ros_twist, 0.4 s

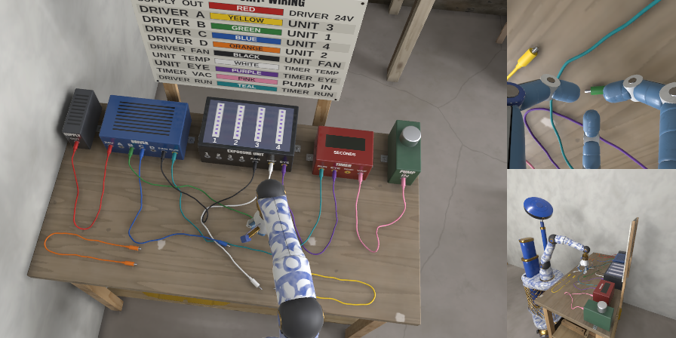R 485 93 53, -13 -4 -99, 94 31 -13, 27, tips 0 -21 133, 19 11 133, -18 11 133. Base. Camera 45 97 1478, 41 4 -91, 12 -99 0

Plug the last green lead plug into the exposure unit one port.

twist: {linear: {x: 0.037, y: 0.014, z: -0.004}, angular: {x: -0.23, y: 0.35, z: 1.13}}
gripper: {position: 0.027}
thumb: {thumb_x: 0.000, thumb_y: 0.000, thumb_z: 0.000}
index: {index_x: 0.000, index_y: 0.000, index_z: 0.000}
middle: {middle_x: 0.000, middle_y: 0.000, middle_z: 0.000}
cmd_vel: {linear: {x: 0.000, y: 0.000}, angular: {z: 0.000}}
